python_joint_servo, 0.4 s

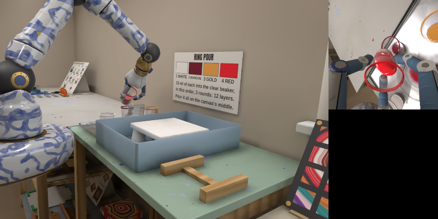R joints -13 28 -20 105 58 70 52, 504 151 143, -2 69 -72, 0 -72 -69, 46, tips 0 -29 146, 27 16 146, -27 16 146. Torso joints 466. Base. Camera 5 -863 290, 56 81 -18, 83 -56 4
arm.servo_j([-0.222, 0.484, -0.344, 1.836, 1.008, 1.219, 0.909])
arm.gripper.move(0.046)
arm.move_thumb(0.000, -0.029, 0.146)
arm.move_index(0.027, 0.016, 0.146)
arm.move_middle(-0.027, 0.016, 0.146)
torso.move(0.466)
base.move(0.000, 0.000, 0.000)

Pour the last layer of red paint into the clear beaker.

arm.servo_j([-0.042, 0.611, -0.262, 1.813, 1.202, 1.419, 0.698])
arm.gripper.move(0.031)
arm.move_thumb(0.000, -0.021, 0.144)
arm.move_index(0.016, 0.010, 0.143)
arm.move_middle(-0.018, 0.010, 0.143)
